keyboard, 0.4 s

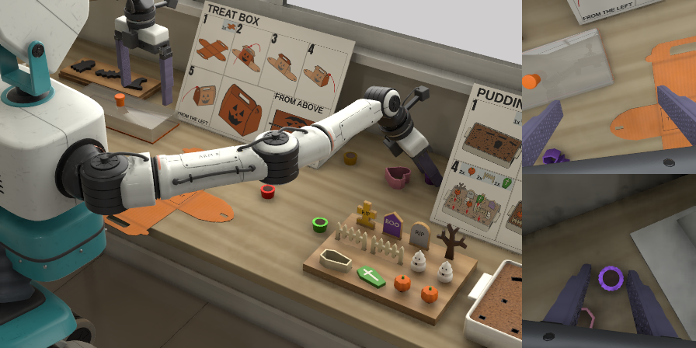R 383 1090 1618, 52 83 22, 38 0 -92, 48. L -264 966 1782, 0 100 0, 76 0 -65, 128. Base. Camera 1111, 0 56 83, 100 0 0

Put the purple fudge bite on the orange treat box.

R> x21
